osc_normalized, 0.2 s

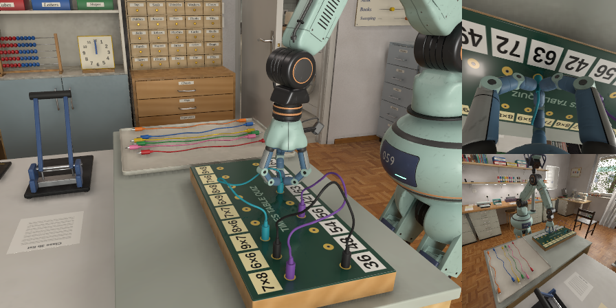R 453 102 61, 2 0 -100, 25 97 0, 8, tips 0 -13 132, 9 4 131, -12 7 132. Base. Camera 762 819 436, -24 -90 -37, -97 26 0

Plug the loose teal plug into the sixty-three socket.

[0.002, 0.003, 0.051, 0.000, 0.000, 0.000, 0.87, 0.000, 0.000, -0.006, 0.000, 0.000, 0.000, 0.000, 0.000, 0.000, 0.000, 0.000, 0.000]
